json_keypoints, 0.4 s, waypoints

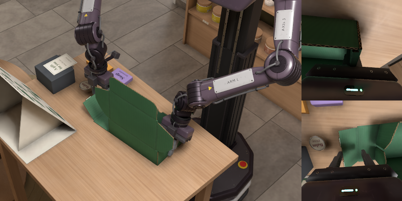R 464 -228 66, 0 6 -100, 0 100 6, 61. L 475 114 19, 39 0 -92, 0 100 0, 9. Base. Camera 1365 727 1385, -55 -43 -72, -64 76 3
{"right": {"points": [463.7, -235.2, 185.3, 463.7, -268.3, 63.1, 463.7, -187.7, 68.0]}, "left": {"points": [428.6, 113.2, 129.8, 475.1, 128.5, 19.3, 475.2, 99.1, 19.2]}, "base": [0.0, 0.0, 0.000]}

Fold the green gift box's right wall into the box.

{"right": {"points": [465.5, -232.5, 214.3, 465.2, -262.9, 91.5, 465.0, -183.2, 97.8]}, "left": {"points": [422.7, 114.0, 111.8, 471.8, 127.7, 2.3, 471.7, 99.6, 2.3]}}
